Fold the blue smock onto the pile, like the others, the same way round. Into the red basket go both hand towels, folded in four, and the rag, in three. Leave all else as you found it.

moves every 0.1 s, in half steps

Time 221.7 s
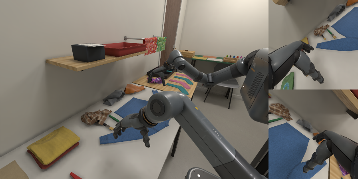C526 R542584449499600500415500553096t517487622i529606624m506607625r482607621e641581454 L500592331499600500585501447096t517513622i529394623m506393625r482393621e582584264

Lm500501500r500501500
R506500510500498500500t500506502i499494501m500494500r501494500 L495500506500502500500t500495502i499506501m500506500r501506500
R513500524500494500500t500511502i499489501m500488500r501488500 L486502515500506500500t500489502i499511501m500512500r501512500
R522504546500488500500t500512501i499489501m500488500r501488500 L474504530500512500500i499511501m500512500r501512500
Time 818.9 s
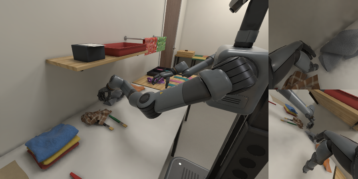C526 R553597469466594498406466495096t517487622i529606623m506607624r482607621e677538489 L447619448491599505584510447026t517474624i525432624m506431624r486432621e518571354

L480510523
L482512522
L486518520
L487522518
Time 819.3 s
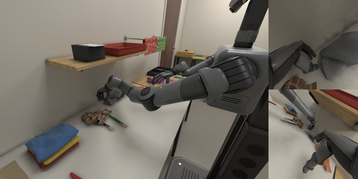C526 R553597469466594498406466495096t517487622i529606623m506607624r482607621e677538489 L443622453491599505584510447026t517474624i525432624m506431624r486432621e519568363

L490526515
L495528511
L497524505
L498516504
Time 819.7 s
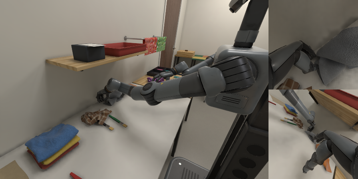C526 R553597469466594498406466495096t517487622i529606623m506607624r482607621e677538489 L442628456491599505584510447026t517474624i525432624m506431624r486432621e522566371

L499508502
hold
hold
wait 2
L499502497
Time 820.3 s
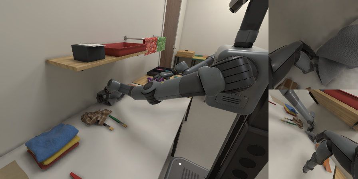C526 R553597469466594498406466495096t517487622i529606623m506607624r482607621e677538489 L441629456491599505584511447026t517474623i525432624m506431624r486432621e523566372

hold
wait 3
L500502500
L500504500
L500504500
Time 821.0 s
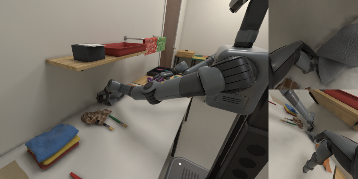C526 R553597469466594498406466495096t517487622i529606623m506607624r482607621e677538489 L441629456491599505584510447026t517474623i525432624m506431624r486432621e523566372

L500504500
hold
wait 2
R500500500 L500504500t500495500i500504500m500505500r501506500
hold
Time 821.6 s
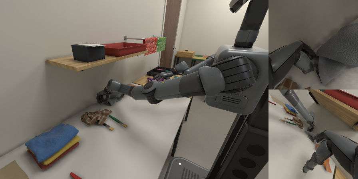C526 R553597469466594498406466495096t517487622i529606623m506607624r482607621e677538489 L441629456491599505584510447025t517474623i525432624m506432624r486433621e523565373

Lt500495500m500505500r501506499
Lt500496500i500504500m500505500r501506499
L499504502t500496500m500505500r501506500
Lt500496500i500504500m500505500
